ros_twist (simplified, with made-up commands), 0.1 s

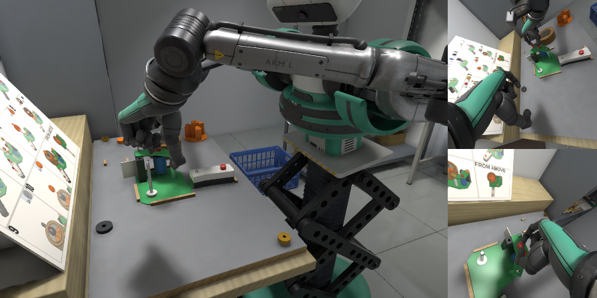R 512 -70 131, 14 11 -98, 66 -75 1, 4, tips 18 33 106, 19 58 108, 6 45 62, -10 43 55, -22 42 51. L 526 199 213, 1 -1 -100, -35 94 -1, 37, tips 15 -11 113, 15 -83 114, 7 -44 74, -10 -40 66, -21 -39 60. Base. Camera 587 643 440, -33 -84 -43, -93 36 -1

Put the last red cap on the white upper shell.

right_twist: {linear: {x: -0.190, y: 0.144, z: -0.009}, angular: {x: 0.00, y: 0.00, z: 0.60}}
right_gripper: {position: 0.000}
right_thumb: {thumb_x: 0.000, thumb_y: 0.000, thumb_z: 0.000}
right_index: {index_x: 0.000, index_y: 0.000, index_z: 0.000}
right_middle: {middle_x: 0.000, middle_y: 0.000, middle_z: 0.000}
right_ring: {ring_x: 0.000, ring_y: 0.000, ring_z: 0.000}
right_little: {little_x: 0.000, little_y: 0.000, little_z: 0.000}
left_twist: {linear: {x: 0.000, y: 0.000, z: 0.000}, angular: {x: 0.00, y: 0.00, z: 0.00}}
left_gripper: {position: 0.037}
left_thumb: {thumb_x: 0.000, thumb_y: 0.000, thumb_z: 0.000}
left_index: {index_x: 0.000, index_y: 0.000, index_z: 0.000}
left_middle: {middle_x: 0.000, middle_y: 0.000, middle_z: 0.000}
left_ring: {ring_x: 0.000, ring_y: 0.000, ring_z: 0.000}
left_little: {little_x: 0.000, little_y: 0.000, little_z: 0.000}
cmd_vel: {linear: {x: 0.000, y: 0.000}, angular: {z: 0.00}}
